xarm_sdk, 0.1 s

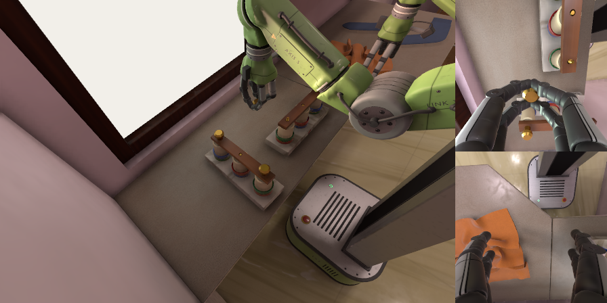R 233 -202 138, 0 0 -100, 0 100 0, 126, tips 18 -74 147, 18 74 147, -18 74 147, -18 -74 147. L 413 216 162, 0 1 -100, -99 12 0, 0, tips 19 4 144, 18 -5 144, -18 -5 145, -18 4 145. Base. Camera 111 602 603, 45 -37 -81, -72 -69 -9
right.set_servo_cartesian([233.1, -202.2, 137.8, -180.0, -0.1, 180.0])
right.set_gripper_position(850)
right.move_thumb(18.4, -73.8, 146.7)
right.move_index(18.4, 73.7, 146.7)
right.move_middle(-18.4, 73.7, 146.7)
right.move_ring(-18.4, -73.7, 146.7)
left.set_servo_cartesian([412.5, 215.6, 161.6, 180.0, 0.6, -97.2])
left.set_gripper_position(0)
left.move_thumb(19.2, 4.3, 144.3)
left.move_index(18.4, -4.8, 144.4)
left.move_middle(-18.4, -5.0, 144.7)
left.move_ring(-18.4, 4.2, 145.1)
base.move(0.0, 0.0, 0.0)

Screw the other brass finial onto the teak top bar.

right.set_servo_cartesian([232.8, -202.1, 138.0, -180.0, 0.0, 180.0])
left.set_servo_cartesian([374.6, 188.0, 160.1, 180.0, 0.0, -78.1])
left.move_thumb(18.8, -25.4, 122.6)
left.move_index(18.4, 37.1, 110.4)
left.move_middle(-18.4, 36.1, 110.7)
left.move_ring(-18.4, -38.5, 109.2)
